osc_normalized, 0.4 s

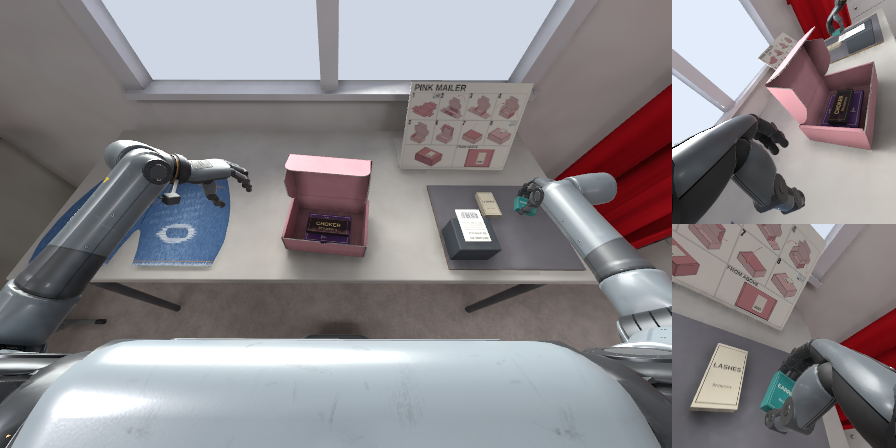R 569 -619 74, 2 -1 -100, 90 -43 3, 51, tips 17 11 124, 26 78 125, 6 79 125, -16 80 121. L 513 284 184, 6 -6 -100, -69 72 -8, 64, tips 17 -7 124, 27 -87 125, 6 -87 125, -16 -87 121. Base. Camera 119 0 668, 52 0 -85, 0 -100 0

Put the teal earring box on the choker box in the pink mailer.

[-0.100, 0.306, 0.405, 0.000, 0.001, 0.052, 0.26, 0.008, 0.005, -0.005, 0.000, 0.000, 0.000, 0.000, 0.000, 0.000, 0.000, 0.000, 0.000, 0.000, 0.000, 0.000, 0.000, 0.000, 0.000, -0.34, 0.000, 0.000, 0.000, 0.000, 0.000, 0.000, 0.000, 0.000, 0.000, 0.000, 0.000, 0.000, 0.000, 0.000, 0.000]
